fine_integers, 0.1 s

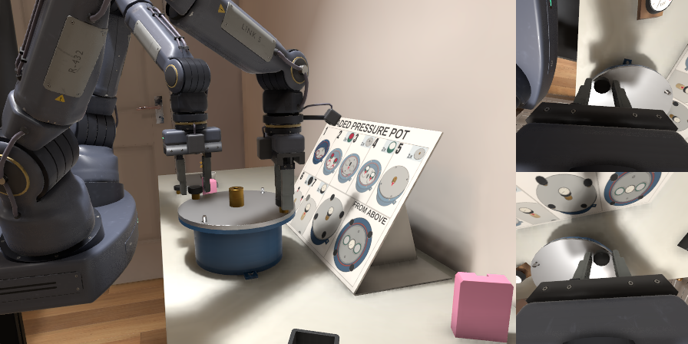R 465 -198 129, 0 0 -100, -4 -100 0, 38. L 313 -61 130, 0 0 -100, 99 15 0, 38. Base. Camera 288 -844 327, 19 96 -21, 98 -20 -3
46543,-19813,12938,31405,-680,-10,3815,31262,-6090,12989,20444,23848,-39,3803,0,0,0

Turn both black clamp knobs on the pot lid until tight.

46529,-19806,12954,31421,280,-24,1915,31246,-6085,12933,19715,24471,-35,2003,-13,-12,0
